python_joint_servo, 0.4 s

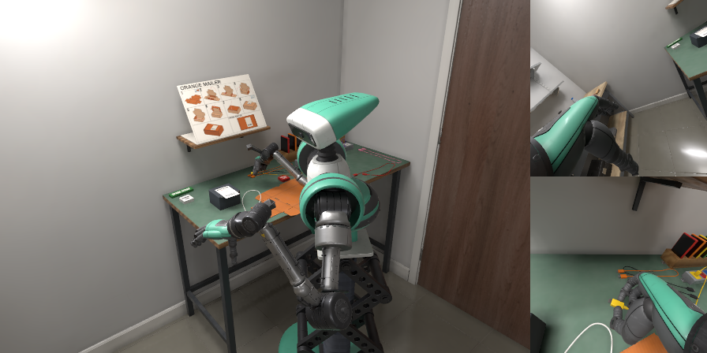R joints -3 24 46 119 10 -88 57, 357 -597 936, 38 4 -92, 11 -99 0, 2, tips 18 35 106, 18 59 107, 6 45 63, -10 43 56, -22 41 51. L joints 7 48 45 132 85 -96 -6, 370 342 1129, 24 -13 -96, -84 46 -27, 96, tips 15 12 123, 21 -106 124, 4 -106 125, -13 -107 122, -28 -104 102. Torso joints 273. Base. Camera 157 1220 1763, 7 -91 -42, -100 -6 -4
right.servo_j([-0.051, 0.420, 0.802, 2.072, 0.177, -1.540, 0.990])
right.gripper.move(0.002)
right.move_thumb(0.018, 0.035, 0.106)
right.move_index(0.018, 0.059, 0.107)
right.move_middle(0.006, 0.045, 0.063)
right.move_ring(-0.010, 0.043, 0.056)
right.move_little(-0.022, 0.041, 0.051)
left.servo_j([0.125, 0.834, 0.778, 2.307, 1.484, -1.681, -0.110])
left.gripper.move(0.096)
left.move_thumb(0.015, 0.012, 0.123)
left.move_index(0.021, -0.106, 0.124)
left.move_middle(0.004, -0.106, 0.125)
left.move_ring(-0.013, -0.107, 0.122)
left.move_little(-0.028, -0.104, 0.102)
torso.move(0.273)
base.move(0.000, 0.000, 0.000)

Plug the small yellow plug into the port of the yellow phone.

right.servo_j([-0.039, 0.381, 0.766, 2.132, 0.095, -1.579, 1.082])
right.gripper.move(0.000)
right.move_thumb(0.019, 0.038, 0.105)
right.move_index(0.019, 0.056, 0.106)
right.move_middle(0.006, 0.045, 0.062)
right.move_ring(-0.010, 0.042, 0.056)
left.servo_j([0.124, 0.833, 0.779, 2.307, 1.485, -1.681, -0.111])
